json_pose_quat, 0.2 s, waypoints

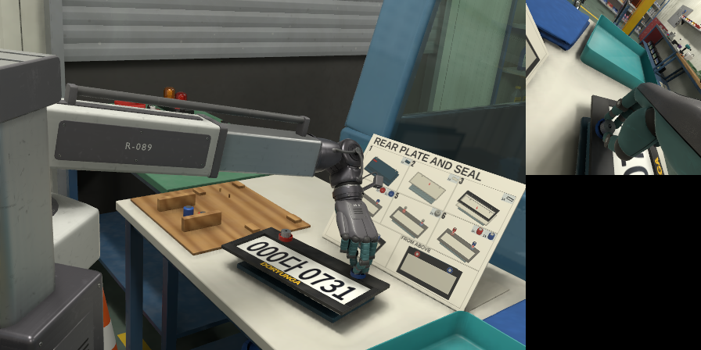R 449 -536 879, 0 1 -100, -87 -49 -1, 14, tips 12 33 121, 25 63 123, 5 60 122, -8 29 64, -17 31 56. Base. Camera -648 -539 1444, 92 19 -34, 22 -97 8
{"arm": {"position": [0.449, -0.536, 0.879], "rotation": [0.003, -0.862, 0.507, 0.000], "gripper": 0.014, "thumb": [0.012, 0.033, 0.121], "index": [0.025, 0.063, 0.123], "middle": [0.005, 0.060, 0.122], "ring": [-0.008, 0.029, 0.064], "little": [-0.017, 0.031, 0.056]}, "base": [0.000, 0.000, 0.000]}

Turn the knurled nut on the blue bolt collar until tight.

{"arm": {"position": [0.450, -0.537, 0.878], "rotation": [0.004, -0.889, 0.459, 0.000], "gripper": 0.015, "thumb": [0.013, 0.033, 0.121], "index": [0.024, 0.063, 0.123], "middle": [0.005, 0.061, 0.122], "ring": [-0.009, 0.029, 0.064], "little": [-0.017, 0.031, 0.057]}}
